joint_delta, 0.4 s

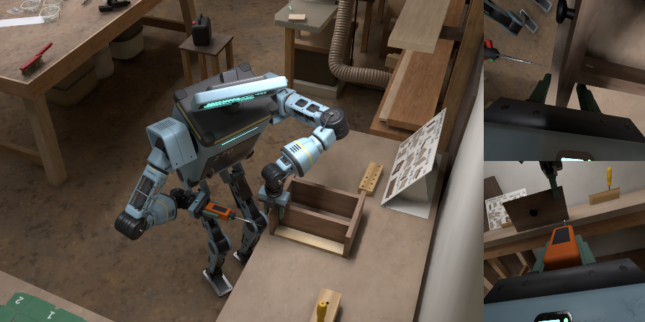R joints 46 52 -125 125 -103 -86 -71, 185 -143 789, 88 48 3, 48 -88 -1, 42. L joints 128 10 -107 107 95 -73 35, 398 -15 883, 1 0 -100, 87 50 1, 50. Torso joints 397. Base. Camera 1375 -778 2312, -62 40 -68, 58 81 -5

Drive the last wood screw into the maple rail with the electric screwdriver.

R500500500500498499500490 L488498491498485508504500 B500500500
